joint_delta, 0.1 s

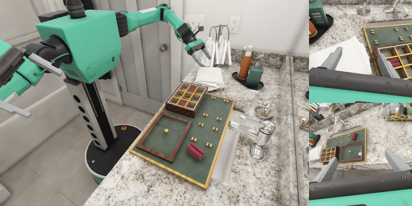R joints -2 74 53 127 -79 90 34, 422 -438 394, 69 34 -64, 15 -93 -34, 110. L joints 88 77 -95 124 -128 41 44, 598 324 169, 74 -26 -62, -34 -94 0, 82. Torso joints 679. Base. Camera 822 -574 599, -43 65 -63, 86 50 -7

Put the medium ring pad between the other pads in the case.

R539485435474506483456500 B500500500
